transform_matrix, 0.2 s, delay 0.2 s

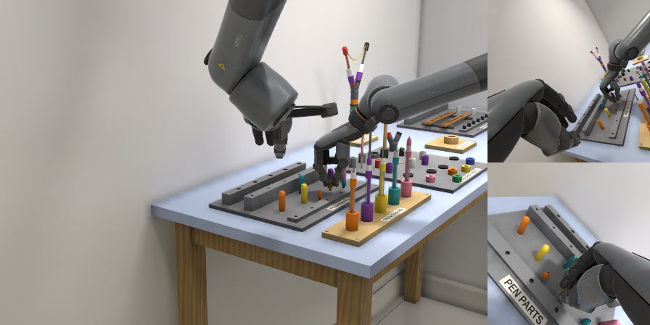R 534 -261 38, 1 -1 -100, 99 12 1, 0, tips 17 39 124, 24 56 124, 6 54 125, -13 40 65. L 487 87 207, 17 -48 -86, -50 71 -50, 14, tips 17 -32 124, 25 -62 124, 6 -62 125, -14 -63 121. Camera -12 1062 491, 48 -83 -28, -87 -50 -1
right matrix: -0.117 0.993 0.006 0.534 0.993 0.117 -0.005 -0.261 -0.006 0.005 -1.000 0.038; gripper: 0.000; thumb: 0.017 0.039 0.124; index: 0.024 0.056 0.124; middle: 0.006 0.054 0.125; ring: -0.013 0.040 0.065
left matrix: -0.848 -0.502 0.167 0.487 -0.514 0.708 -0.484 0.087 0.124 -0.496 -0.859 0.207; gripper: 0.014; thumb: 0.017 -0.032 0.124; index: 0.025 -0.062 0.124; middle: 0.006 -0.062 0.125; ring: -0.014 -0.063 0.121

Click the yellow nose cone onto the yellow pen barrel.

right matrix: -0.355 0.935 0.012 0.514 0.935 0.355 0.005 -0.253 0.000 0.013 -1.000 0.106; thumb: 0.017 0.042 0.123; index: 0.024 0.055 0.124; middle: 0.006 0.051 0.125
left matrix: -0.848 -0.502 0.168 0.487 -0.515 0.708 -0.483 0.087 0.124 -0.496 -0.859 0.207; thumb: 0.017 -0.031 0.123; index: 0.025 -0.062 0.125; middle: 0.006 -0.063 0.125; ring: -0.014 -0.062 0.121
